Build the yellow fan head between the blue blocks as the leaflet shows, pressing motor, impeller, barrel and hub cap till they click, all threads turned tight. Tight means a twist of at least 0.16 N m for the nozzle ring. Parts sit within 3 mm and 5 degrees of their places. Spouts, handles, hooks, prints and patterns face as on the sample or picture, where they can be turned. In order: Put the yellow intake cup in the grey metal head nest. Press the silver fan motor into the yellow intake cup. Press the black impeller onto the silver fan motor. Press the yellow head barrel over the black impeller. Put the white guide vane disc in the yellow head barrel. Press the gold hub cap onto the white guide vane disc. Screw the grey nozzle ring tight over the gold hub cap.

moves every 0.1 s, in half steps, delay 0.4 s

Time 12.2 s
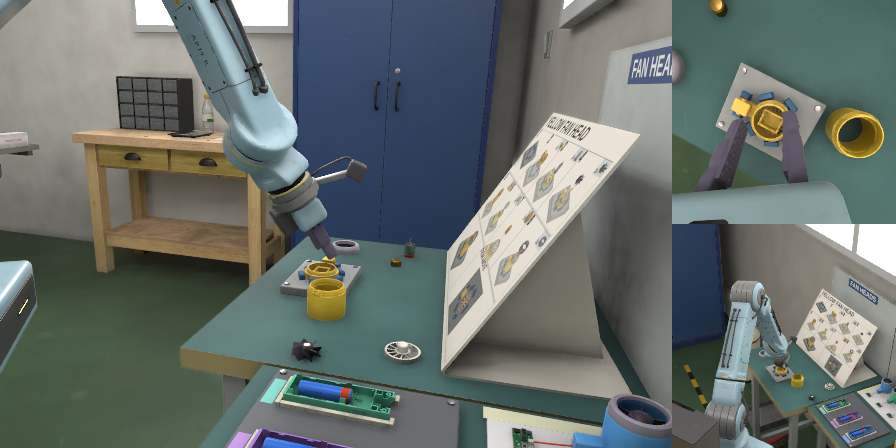C516 R500561427548586520539500408039e436447405

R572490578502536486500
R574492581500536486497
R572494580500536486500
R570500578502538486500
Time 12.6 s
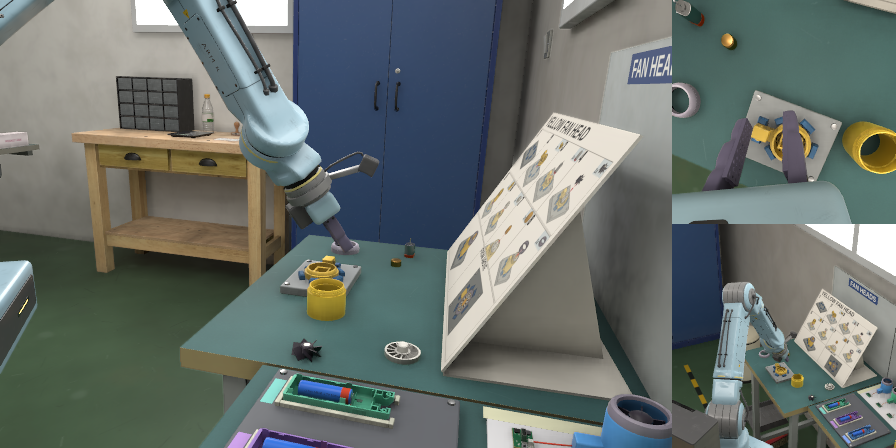C516 R507560434554583513525499403034e433452416

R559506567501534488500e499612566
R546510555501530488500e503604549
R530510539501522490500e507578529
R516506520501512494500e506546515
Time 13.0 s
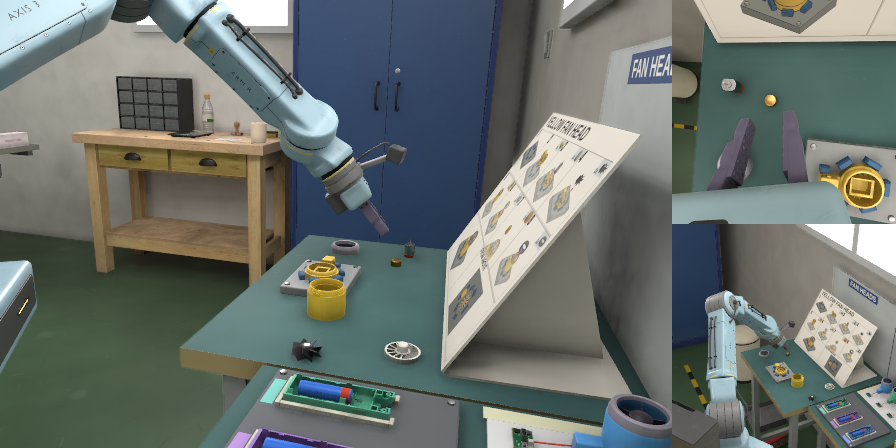C516 R523559451563578497497498400031e428469437

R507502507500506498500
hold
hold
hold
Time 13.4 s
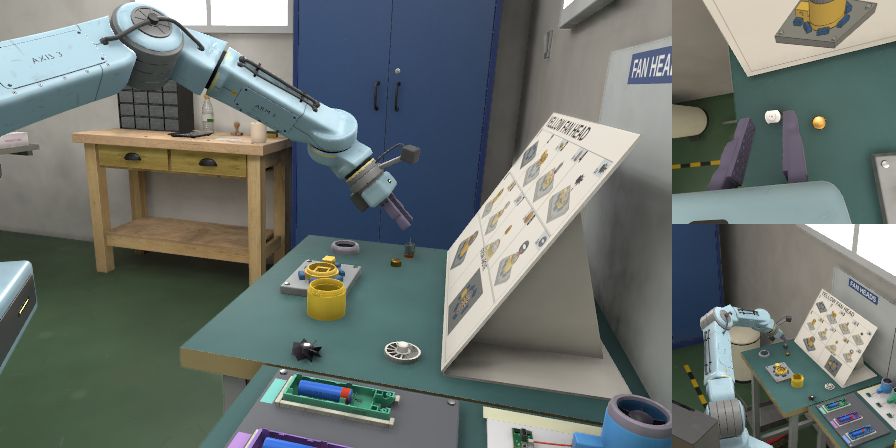C516 R534561463567573483475500403031e429490447

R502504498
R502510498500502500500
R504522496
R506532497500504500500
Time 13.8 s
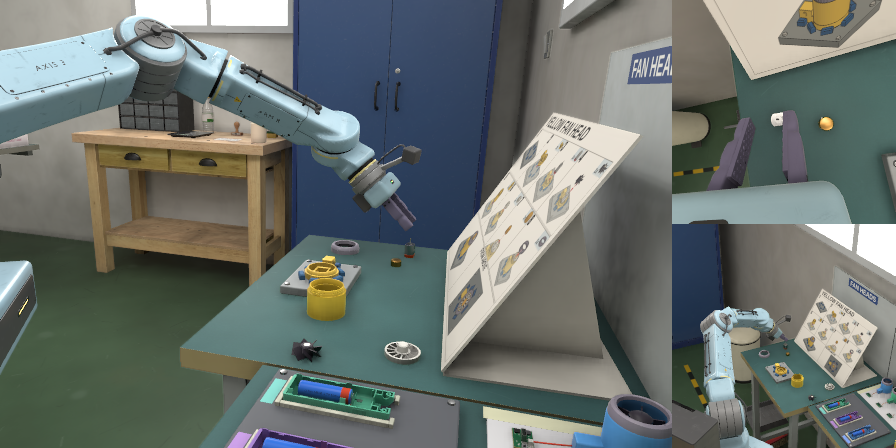C516 R534561464567572481472500404031e429493448

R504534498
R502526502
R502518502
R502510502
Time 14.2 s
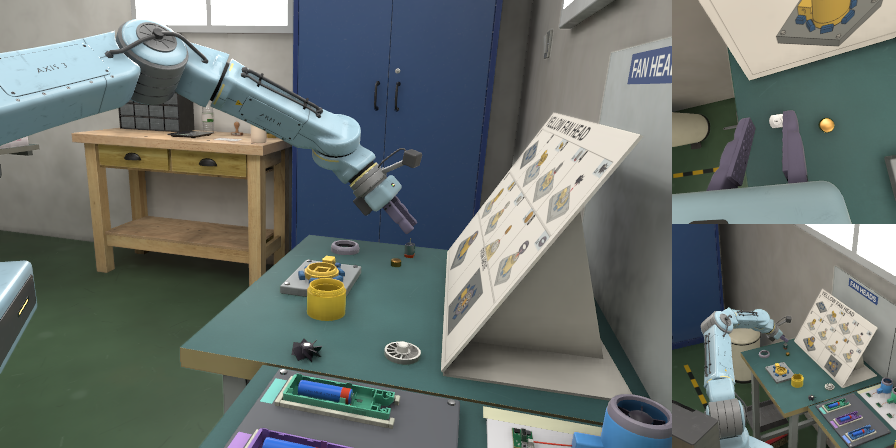C516 R535563464566572480472500404031e430495448

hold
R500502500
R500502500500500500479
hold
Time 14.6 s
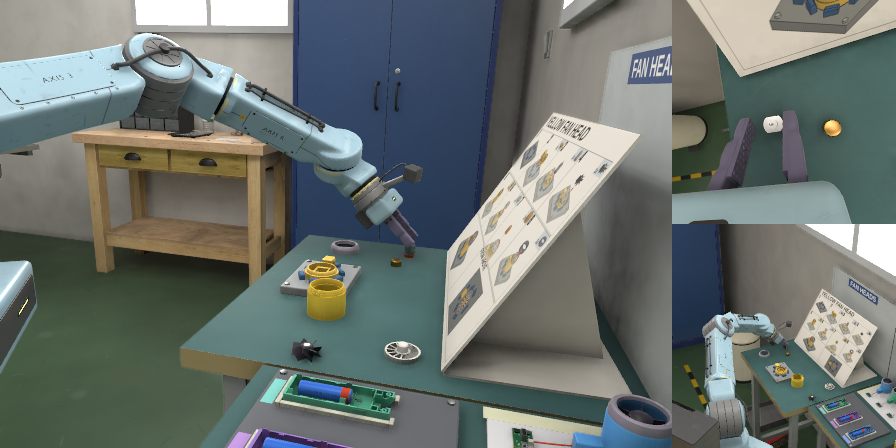C516 R536569464566572479470500405031e432500448

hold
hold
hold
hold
